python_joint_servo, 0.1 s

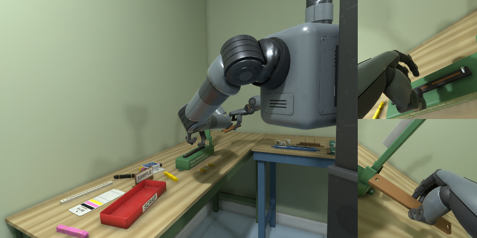R joints 47 43 -42 71 69 -32 -9, 785 -201 149, 30 18 -94, 80 48 35, 20, tips 16 26 124, 25 63 125, 6 63 124, -14 43 57. L joints 53 19 -62 68 13 -91 106, 694 92 88, 10 6 -99, -67 -74 -11, 15, tips 17 -24 107, 26 -68 109, 6 -44 75, -13 -40 67. Torso joints 664. Camera -396 584 392, 93 -35 -13, -36 -93 -5
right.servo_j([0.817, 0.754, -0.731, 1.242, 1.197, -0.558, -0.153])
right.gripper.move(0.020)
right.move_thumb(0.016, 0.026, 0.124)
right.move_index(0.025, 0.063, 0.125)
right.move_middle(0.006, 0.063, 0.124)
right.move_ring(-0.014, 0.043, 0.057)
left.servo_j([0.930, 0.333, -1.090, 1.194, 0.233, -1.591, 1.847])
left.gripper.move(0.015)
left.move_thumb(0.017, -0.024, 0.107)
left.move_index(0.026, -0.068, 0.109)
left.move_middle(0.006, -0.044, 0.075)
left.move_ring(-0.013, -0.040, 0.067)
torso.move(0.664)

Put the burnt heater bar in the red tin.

right.gripper.move(0.005)
right.move_thumb(0.017, 0.038, 0.121)
right.move_index(0.025, 0.056, 0.123)
right.move_middle(0.006, 0.057, 0.121)
right.move_ring(-0.013, 0.043, 0.057)
left.servo_j([0.925, 0.321, -1.038, 1.145, 0.305, -1.578, 1.830])
left.move_thumb(0.017, -0.024, 0.108)
